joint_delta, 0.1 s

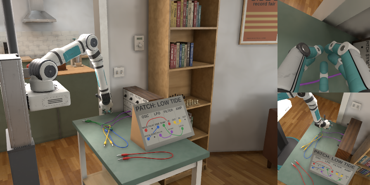R joints -25 62 104 -53 -40 115, 555 370 101, 29 70 -66, 86 -49 -14, 22, tips 0 -14 147, 15 -5 147, 10 13 147, -15 22 147, -25 -8 147. Torso joints 795. Base. Camera -113 -1311 735, 48 83 -27, 86 -50 -1

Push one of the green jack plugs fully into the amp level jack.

R514503489360486552499t500500500i499500500m500500500r500500500l500500500 B500500500
